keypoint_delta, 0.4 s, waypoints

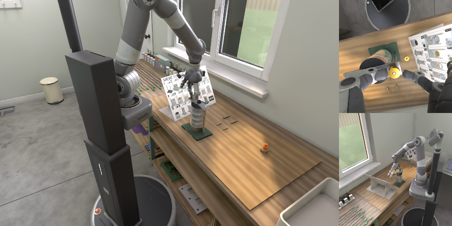R 137 551 1068, 0 100 0, -24 0 97, 33, tips 0 -30 158, 30 124 157, 0 27 160, -30 123 158. Base. Camera 780, 0 53 85, 100 0 0

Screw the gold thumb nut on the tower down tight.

R499500499530501527470501471t500500500i500500501m500500500r500501499 B500500500
